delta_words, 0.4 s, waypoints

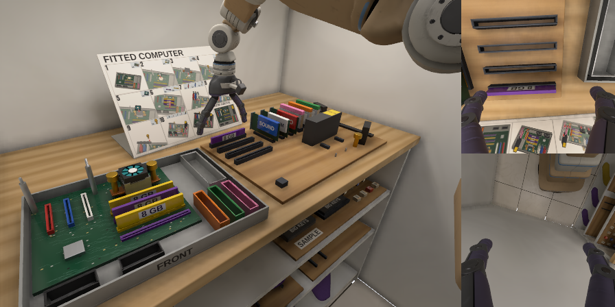R 885 -1 277, 0 100 0, -79 0 61, 126, tips 0 -74 146, 0 74 147. L -14 296 702, 0 100 0, -79 0 -62, 126, tips 0 81 142, 0 -81 143. Base. Camera 378, 1 49 87, 100 -2 0

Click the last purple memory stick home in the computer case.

R right 0 L right 16 down 16 away 35 tipaway 0t500500500i500500500 B500500500
